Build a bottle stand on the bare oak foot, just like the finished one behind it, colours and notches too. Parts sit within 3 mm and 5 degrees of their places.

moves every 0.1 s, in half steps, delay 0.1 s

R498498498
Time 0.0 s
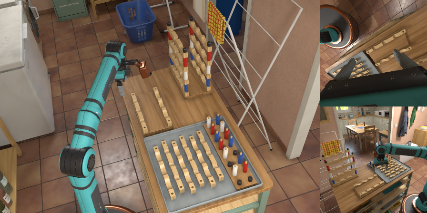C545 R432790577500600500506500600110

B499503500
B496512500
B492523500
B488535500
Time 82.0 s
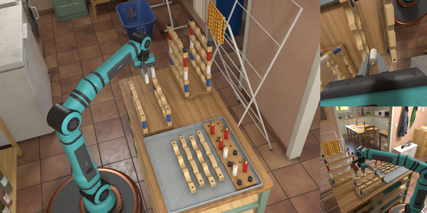C545 R451804617501600500403501474021

R394504563
R409512554
R434522538
R461526523
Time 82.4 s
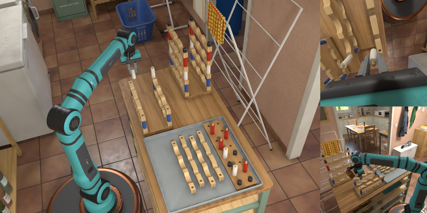C545 R437805626501600500403501474021

R481520509
hold
hold
hold
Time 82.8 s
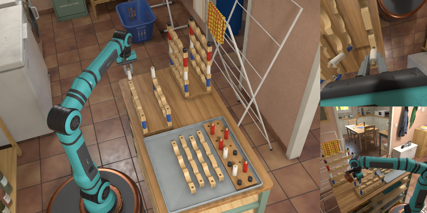C545 R433809628500600500403500474021

R499508498
R499518498
R497524497
R496524499
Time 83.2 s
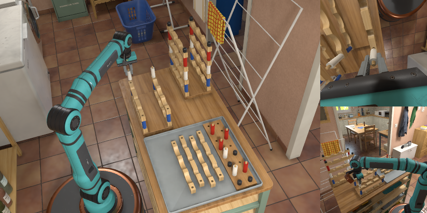C545 R433812628500600500403500474021

R498520499
R498518499
R499514498
R499512498
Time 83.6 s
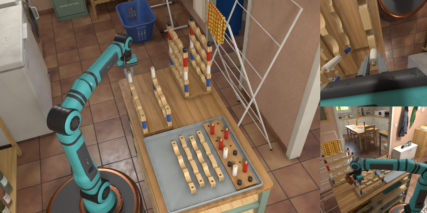C545 R433815628500600500403500474021

R499510498
R499508498
hold
hold
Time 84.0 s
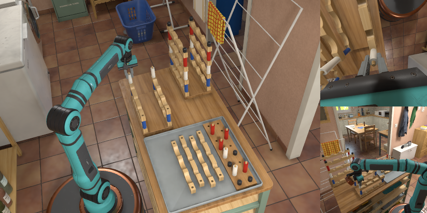C545 R433817628500600501403500474021

R498500499500500500521
R498496499
R498480499
R497456497
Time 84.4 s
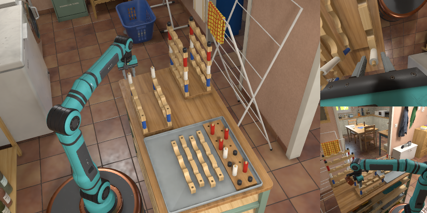C545 R433816628500600500403500474042

R497430497
R500416494
R510422480
R521438460
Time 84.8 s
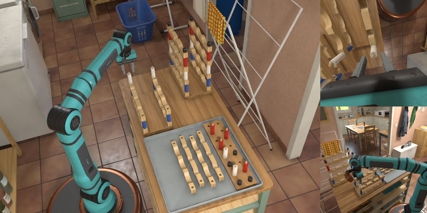C545 R434804627500600501403500474042

R537458431
R552474408
R562490394
R567500390
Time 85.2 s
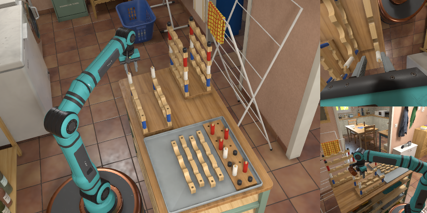C545 R442798614499600501403500474042

R571508389
R573514389
R575518390
R577522392
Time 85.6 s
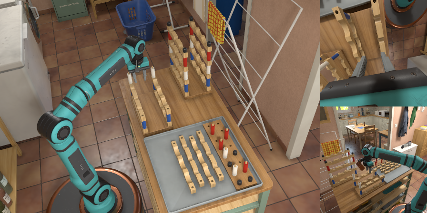C545 R455801595499600501403499474042

R579524393
R582526396
R583526398
R585526399
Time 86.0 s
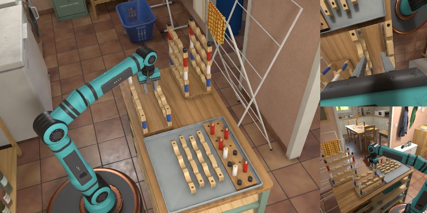C545 R469805577499600501403500474042

R587526401
R589526402
R592528405
R594528405
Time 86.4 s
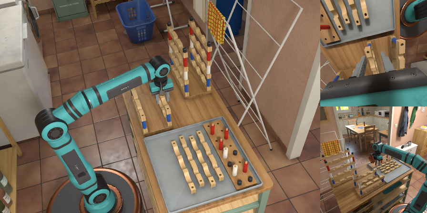C545 R486810558499600501403500474042

R595528408
R597528410
R598526413
R600528413
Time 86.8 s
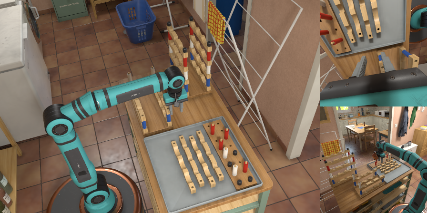C545 R501815545499600501403500474042

R600528413
R603528416
R605528419
R604530420
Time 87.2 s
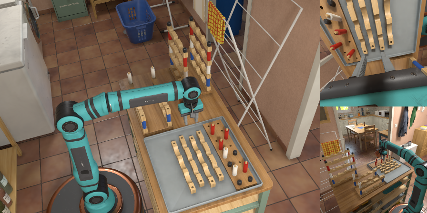C545 R518820531499600501403500474042

R606530423
R607532425
R608534430
R605536433
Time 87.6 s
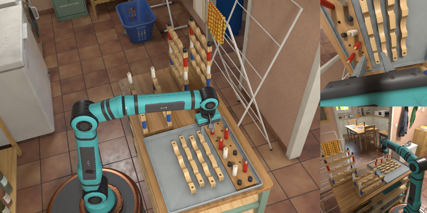C545 R537825518499600501403500474042

R595540439
R582542448
R557544464
R532538480499500498500
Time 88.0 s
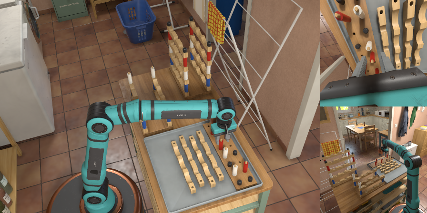C545 R552833509499600501403500474042

R510526492
hold
hold
hold
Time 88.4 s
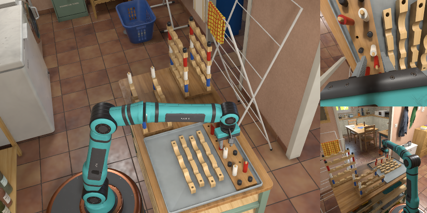C545 R554836508500600500403500474042

hold
R498498499
R498500499
R498512499
R500526500
R500544500
R498554499
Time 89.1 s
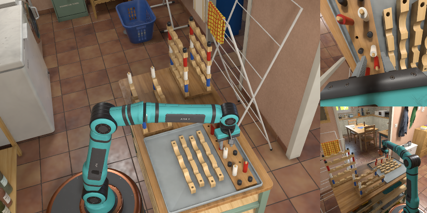C545 R554839508500600500403500474042

R498552501
R498540499
R498524499
hold
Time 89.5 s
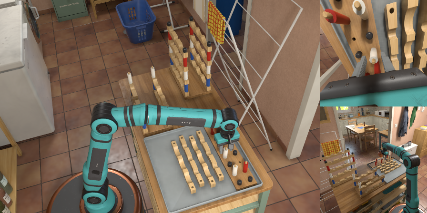C545 R554848508500600500403500474042

hold
R498498501500500500460
R498498501500500500460
R498498499500500500470
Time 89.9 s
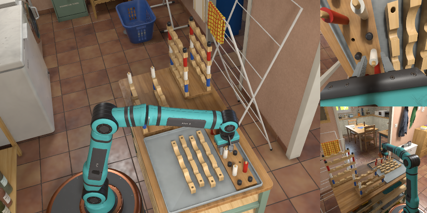C545 R554849508500600500403500474022

hold
R498494499
R498480499
R496460501
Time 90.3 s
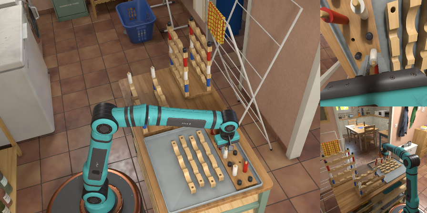C545 R554848508500600500403500474021

R491432504
R481412509
R459400520
R440400529
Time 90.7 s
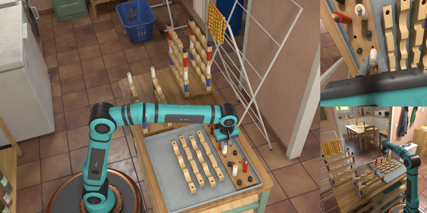C545 R550833510500600500403500474021

R421406541
R412418551
R406430558
R402440563
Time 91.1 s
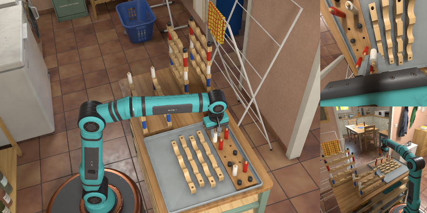C545 R537821517500600500403500474021

R401448569
R400454572
R403460575
R404462580
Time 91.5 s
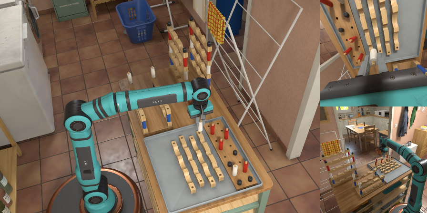C545 R518812531501600500403500474021

R405466584
R406468587
R410472590
R413474593
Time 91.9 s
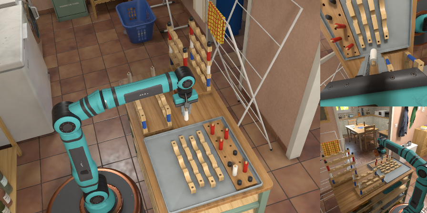C545 R505807544500600500403500474021

R416480598
R420486599
R429496593
R441504581
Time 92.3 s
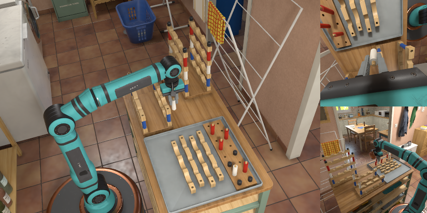C545 R490805563500600500403500474021

R457514559
R474522536
R488518515
hold
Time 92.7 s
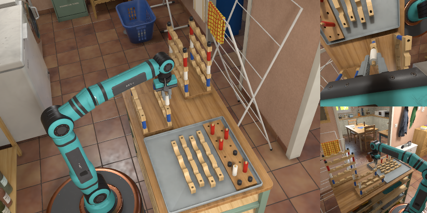C545 R485808569500600500403500474021

hold
hold
R498508499
R500516500
R501524498
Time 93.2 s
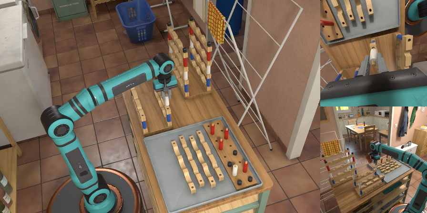C545 R485810569500600500403500474021

R499522498
R499520498
R496516499
R498514499
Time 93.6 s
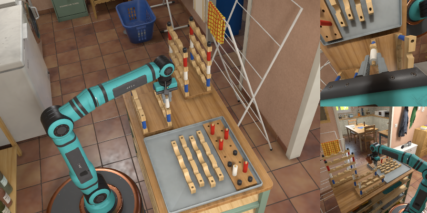C545 R486814569500600500403500474021

R498512499
R498510499
R498510499
hold
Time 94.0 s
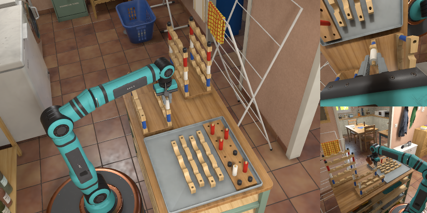C545 R486816569500600500403500474021

hold
hold
R498500499500500500521
R498494499
R498478499
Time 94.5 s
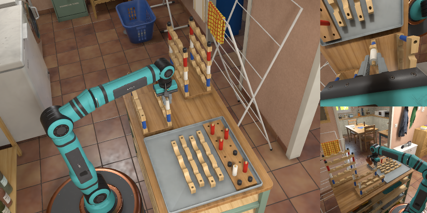C545 R486817570500600500403500474037

R499454498
R499432498
R502418494
R513426481
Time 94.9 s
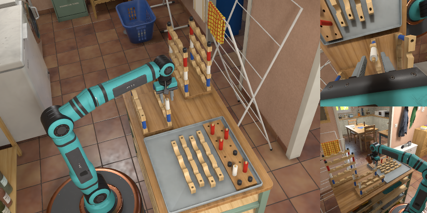C545 R486807569500600500403500474042

R529442462
R550468437
R565484418
R578502403
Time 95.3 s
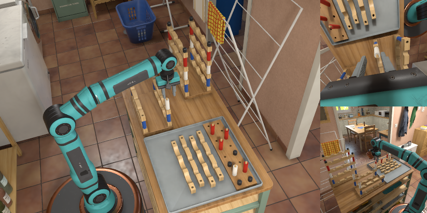C545 R493800561500600501403500474042

R583514398
R584524396
R584530396
R583534398
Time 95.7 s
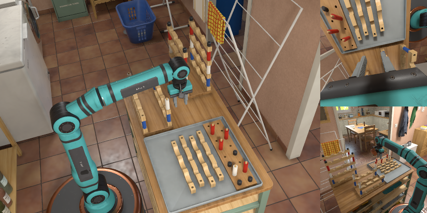C545 R506803545500600501403500474042

R583536398
R583538398
R583538398
R583540400
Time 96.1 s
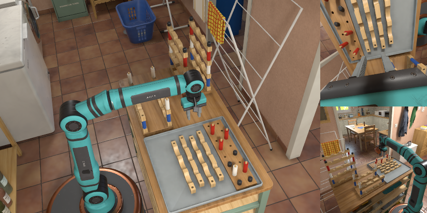C545 R521809528500600501403500474042

R583540400
R583542400
R583542400
R581544400
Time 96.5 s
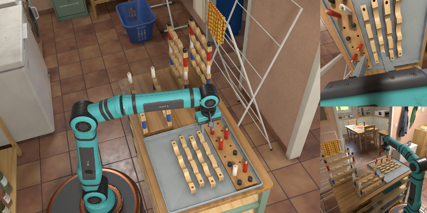C545 R536816511500600501403500474042

R582542402
R580544401
R579546405
R571550412
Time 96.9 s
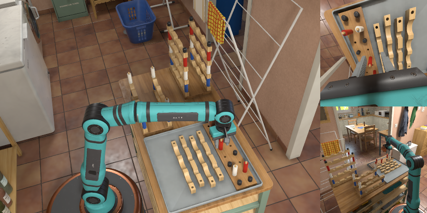C545 R550824494500600501403500474042

R561552425
R543550449
R522544471
R509528490
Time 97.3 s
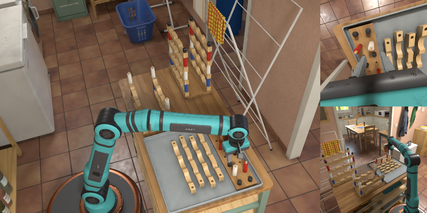C545 R561834481500600501403500474042

hold
R498502499
hold
hold
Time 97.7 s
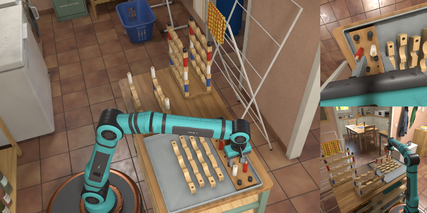C545 R561836481500600500403500474042

hold
hold
R499498502
R499498504
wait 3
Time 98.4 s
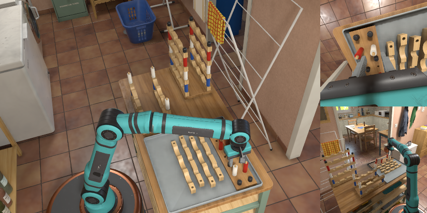C545 R561836481500600500403500474042

R500512500
R500526500
R500546500
R498554501
R498552501
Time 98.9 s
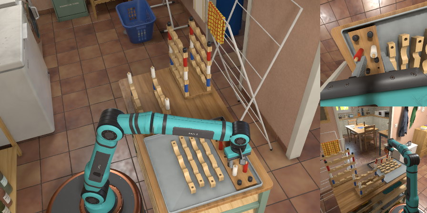C545 R561842481500600500403500474042

R498540501
R498522499
hold
hold
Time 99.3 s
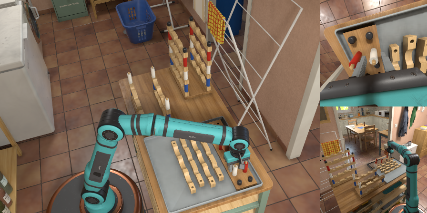C545 R561849481500600500403500474042

R498498501500500500460
R498498501500500500460
R498498501500500500470
hold
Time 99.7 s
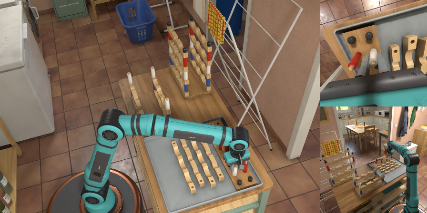C545 R561849481500600500403500474021

R498494501
R498480501
R498460501
R490440508
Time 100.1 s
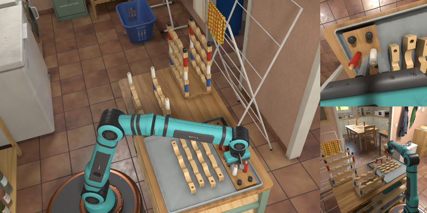C545 R561845481500600500403500474021

R477430517
R454430533
R431434550
R411442563
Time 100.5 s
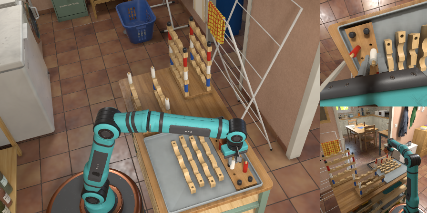C545 R555835486500600500403500474021

R400448570
R395454573
R395456575
R395458575
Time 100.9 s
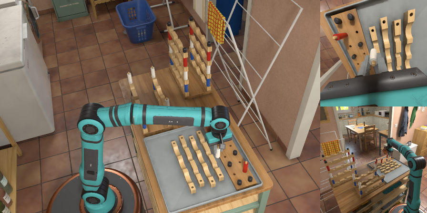C545 R535826500500600500403500474021

R395460575
R393462575
R393464575
R392464577
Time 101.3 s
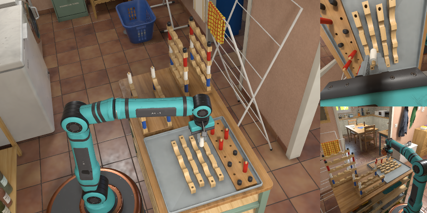C545 R520821511500600500403500474021

R392464577
R393464575
R393464575
R393466575
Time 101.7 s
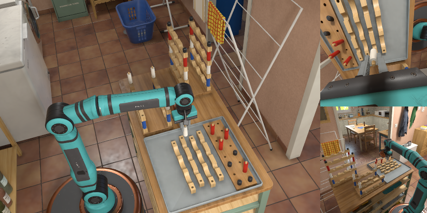C545 R501815525500600500403500474021

R393466575
R392466577
R392466577
R392470577
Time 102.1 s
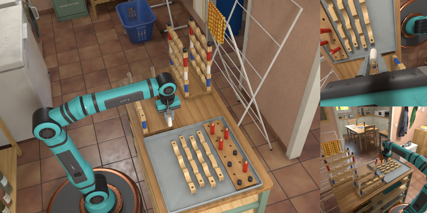C545 R481809540500600500403500474021

R392472577
R392476577
R392482577
R400492571
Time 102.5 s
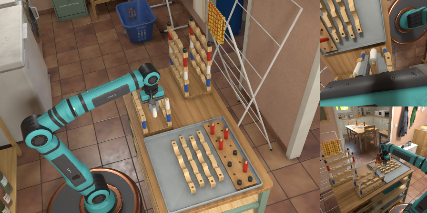C545 R465805551501600500403500474021

R411500561
R436514545
R461522529
R482520514
